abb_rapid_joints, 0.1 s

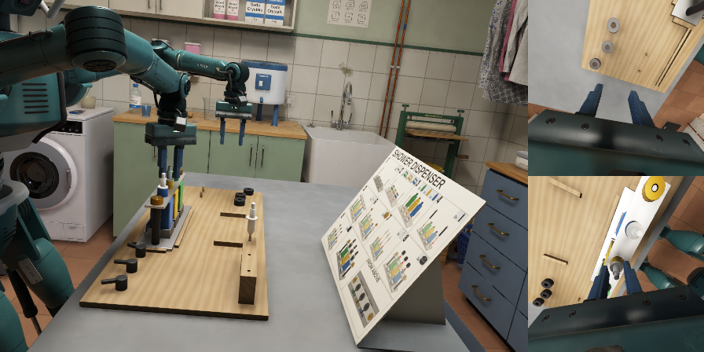R joints 110 14 -109 99 -72 74 133, 411 -6 149, 0 -1 -100, -81 -59 1, 26. L joints 111 46 -114 77 -74 85 -58, 541 314 182, 0 -1 -100, -100 -8 0, 47. Torso joints 422. Base. Camera 590 -981 426, 5 96 -26, 99 -2 10
T_ROB_R: MoveAbsJ [110.0,13.9,-109.2,99.1,-72.4,74.2,133.3], vmax, fine, tool0;
T_ROB_R: g_MoveTo 25.7;
T_ROB_L: MoveAbsJ [110.8,45.7,-114.0,77.4,-73.7,84.5,-57.6], vmax, fine, tool0;
T_ROB_L: g_MoveTo 46.6;
Set_torso [422.4];
Set_base [0.0,0.0,0.0];

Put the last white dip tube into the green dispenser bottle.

T_ROB_R: MoveAbsJ [110.2,14.0,-108.9,99.1,-72.1,74.4,133.2], vmax, fine, tool0;
Set_base [0.0,0.1,0.0];
